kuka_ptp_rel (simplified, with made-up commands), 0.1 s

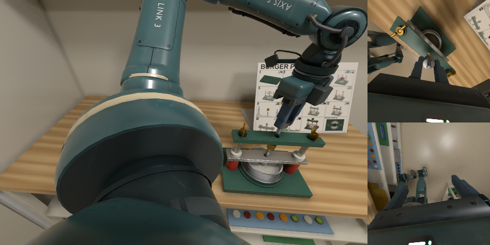R joints -9 120 31 128 -54 86 -132, 307 -281 263, 0 0 -100, 0 -100 0, 110. L joints -21 134 23 112 -53 72 133, 398 300 229, 0 1 -100, 99 15 0, 27. Torso joints 424. Base. Head 72 39. Camera 55 82 482, 23 74 -64, 95 -30 0

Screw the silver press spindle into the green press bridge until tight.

L: PTP_REL {A1 0.00, A2 -0.02, A3 -0.05, A4 0.06, A5 -0.03, A6 -0.08, A7 0.01}
L: GRIP(0.0)
